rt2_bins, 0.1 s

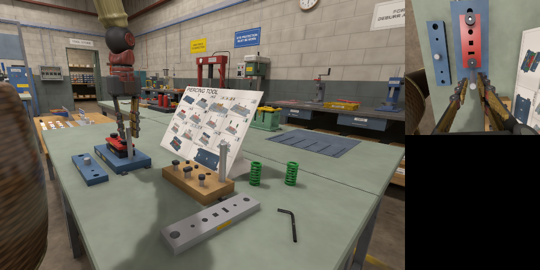R 467 40 1006, 1 0 -100, 96 -27 1, 25. Base. Camera 58 -518 1178, 81 53 -26, 55 -83 2

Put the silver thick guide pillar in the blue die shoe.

0 128 128 128 128 128 128 206 128 128 128
